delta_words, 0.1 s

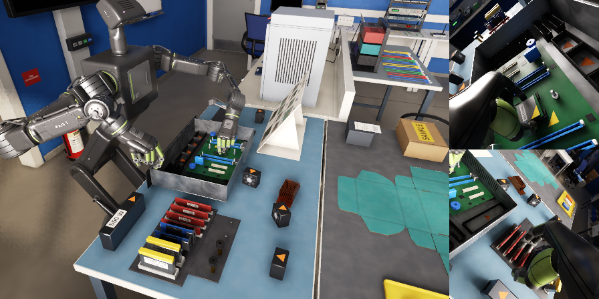R -225 555 741, 1 100 0, 100 -1 -5, 36, tips 15 21 124, 24 72 125, 6 72 125, -10 40 66, -22 39 60. L 9 713 1071, -6 100 0, 27 1 96, 27, tips 15 -17 124, 15 -72 126, 6 -45 62, -10 -43 56, -22 -42 51. Base. Camera 745, 2 56 83, 100 -3 0

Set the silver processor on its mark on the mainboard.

R right 0 close 1t500500500i500500500m500500500r500500500l501500500 L right 1 down 1 tipnear 1 ccw 2 tipright 3 close 15t501487498i501512497m500501501r500501500l501501500 B500500500
